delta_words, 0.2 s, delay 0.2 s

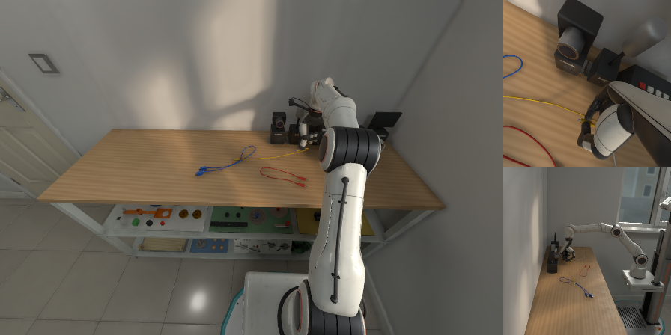R 246 555 670, -16 83 -53, 20 55 81, 0, tips 26 53 155, 26 79 157, 9 64 89, -14 61 79, -31 59 72. Base. Camera 614, 0 71 71, 100 0 0

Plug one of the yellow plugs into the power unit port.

R right 84 away 12 tipaway 7 cw 23 tipright 9t501509496i501491496m500500500r499500500l501500501 B500500500
